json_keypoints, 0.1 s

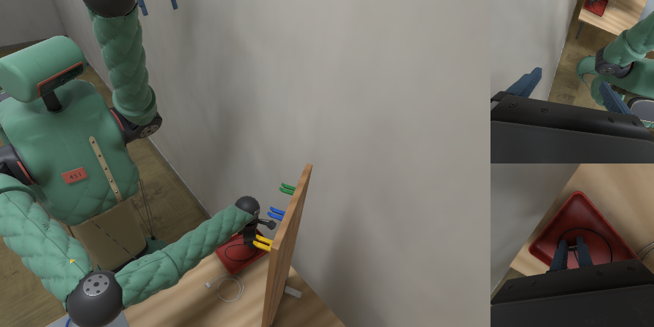R 583 359 21, 6 7 -100, 75 -66 0, 18. L -13 454 721, 32 0 -95, 0 -100 0, 110. Camera 1026 -85 1001, -55 50 -67, 67 74 1
{"right": {"points": [576.6, 350.5, 140.4, 569.0, 371.7, 21.0, 597.7, 346.3, 20.8]}, "left": {"points": [-52.2, 454.1, 834.6, -13.2, 389.2, 721.1, -13.4, 519.2, 721.1]}}

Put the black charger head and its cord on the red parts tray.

{"right": {"points": [576.9, 350.6, 140.8, 562.5, 377.8, 21.4, 604.8, 340.5, 21.1]}, "left": {"points": [-52.3, 453.8, 834.7, -13.1, 389.0, 721.1, -13.5, 519.0, 721.2]}}
